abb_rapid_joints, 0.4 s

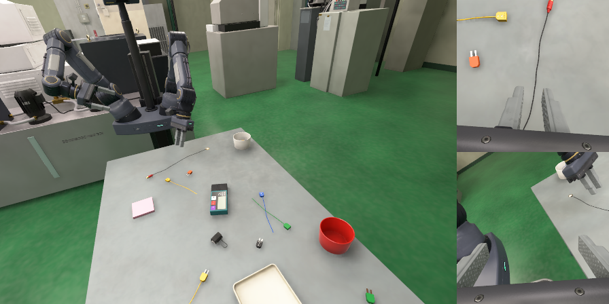R joints 1 12 -6 107 44 78 84, 386 -103 286, -7 89 -45, 94 -10 -33, 110. L joints -8 38 -18 90 20 38 106, 577 187 93, 28 -33 -90, -78 -62 -2, 22. Torso joints 531. Base. Camera 1496 272 601, -83 13 -54, 21 98 -8
T_ROB_R: MoveAbsJ [1.2,11.8,-6.4,107.2,44.4,78.0,84.2], vmax, fine, tool0;
T_ROB_R: g_MoveTo 110.0;
T_ROB_L: MoveAbsJ [-8.0,38.5,-18.0,90.1,20.4,37.8,105.9], vmax, fine, tool0;
T_ROB_L: g_MoveTo 22.0;
Set_torso [531.4];
Set_base [0.0,0.0,0.0];

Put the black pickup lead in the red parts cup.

T_ROB_L: MoveAbsJ [-8.5,38.8,-17.2,91.6,23.3,34.7,108.4], vmax, fine, tool0;
T_ROB_L: g_MoveTo 25.0;
